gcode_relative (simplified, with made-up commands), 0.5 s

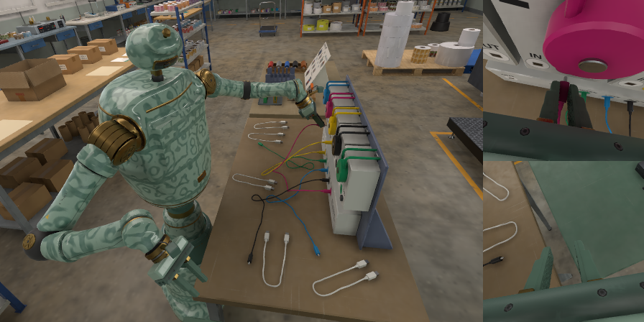R 369 -397 1022, 67 0 -75, 1 -100 1, 32. L 515 461 1071, 61 15 -78, 24 -97 -1, 13. Base. Camera 653 -685 1674, -35 73 -58, 92 40 -5

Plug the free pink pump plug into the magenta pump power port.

T2 G91 G1 X10.7 Y1.2 Z-0.1 A0.0 B0.0 C0.3 S0.5
